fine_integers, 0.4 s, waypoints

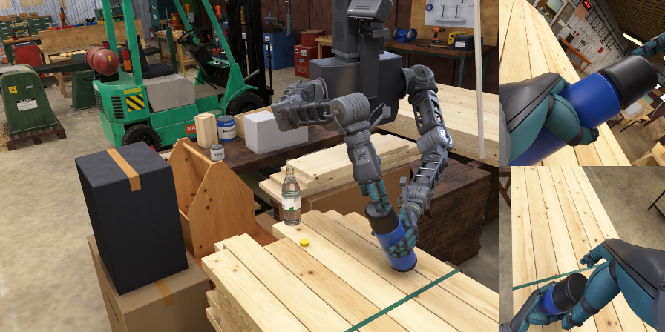R 727 -273 1560, -21 40 -89, 88 -31 -35, 96, tips 15 -9 124, 24 101 126, 7 103 125, -10 40 66. L 701 -243 1392, 13 -96 -23, -99 -14 0, 51, tips 24 -19 123, 16 -94 126, 4 -76 125, -12 -84 122. Base. Camera 1625 -766 2090, -90 17 -40, 22 97 -8
72683,-27267,156015,-22240,-14810,-678,9600,1526,-905,12364,2392,10128,12578,671,10291,12527,-994,4042,6584,70117,-24281,139166,14896,-12988,11791,5082,2369,-1930,12339,1631,-9426,12557,376,-7598,12512,-1239,-8353,12198,0,0,0

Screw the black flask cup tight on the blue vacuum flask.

73655,-29873,154665,-22297,-13466,-816,9600,1531,-916,12361,2406,10358,12498,666,10297,12522,-993,4042,6530,70147,-24275,139251,14915,-13018,11774,3506,2573,-4546,11730,1831,-8026,12657,405,-7350,12452,-1241,-8306,12198,7,-4,2
